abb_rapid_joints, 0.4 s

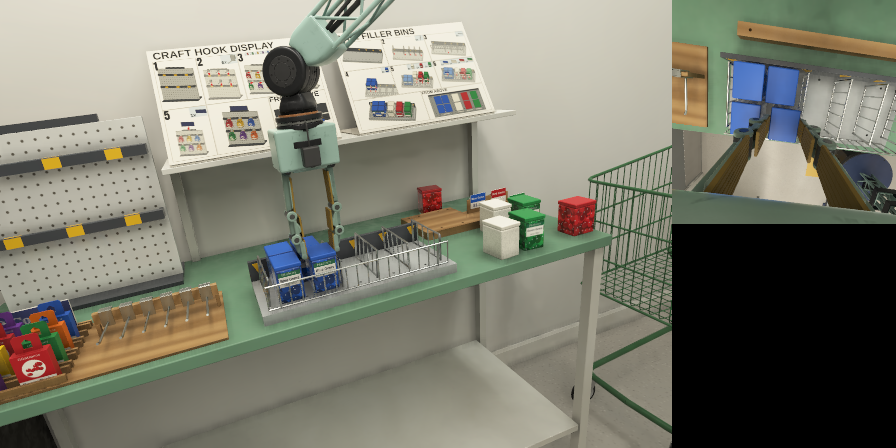R joints -55 57 67 0 56 55, 598 803 125, 0 0 -100, 0 -100 0, 55. Torso joints 151. Base. Camera -180 981 425, 91 -26 -32, -31 -94 -12
MoveAbsJ [-54.8,57.3,67.2,-0.1,55.5,54.8], vmax, fine, tool0;
g_MoveTo 55.3;
Set_torso [151.4];
Set_base [0.0,0.0,0.0];

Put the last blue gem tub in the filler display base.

MoveAbsJ [-54.8,57.4,67.4,-0.1,55.1,54.8], vmax, fine, tool0;
g_MoveTo 42.6;
Set_base [0.1,0.0,0.0];
